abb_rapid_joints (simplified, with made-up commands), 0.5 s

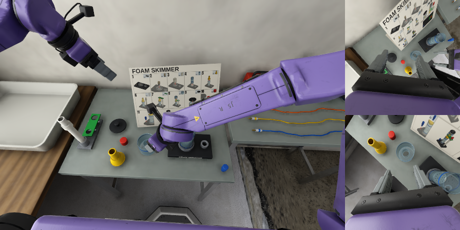R joints 128 11 58 122 79 40 48, 373 77 187, 23 37 -90, 80 -60 -4, 60. L joints 139 62 59 104 93 86 -35, 526 243 381, 30 -32 -90, -73 -68 0, 76. Torso joints 763. Base. Head 3 53. Camera 124 4 690, 59 3 -80, 5 -100 0
T_ROB_R: MoveAbsJ [127.7,11.0,58.0,122.1,79.2,40.5,47.8], v10, fine, tool0;
T_ROB_R: g_MoveTo 59.6;
T_ROB_L: MoveAbsJ [138.9,62.0,59.3,104.0,93.1,86.1,-34.9], v10, fine, tool0;
T_ROB_L: g_MoveTo 75.6;
Set_torso [762.8];
Set_base [0.0,0.0,0.0];
Set_head [3.0,53.5];

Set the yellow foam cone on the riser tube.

T_ROB_R: MoveAbsJ [116.4,-8.7,61.8,101.5,81.8,36.2,32.4], v300, fine, tool0;
T_ROB_L: MoveAbsJ [139.0,62.0,59.3,103.9,93.0,86.2,-34.9], v10, fine, tool0;
Set_base [0.1,0.0,0.0];
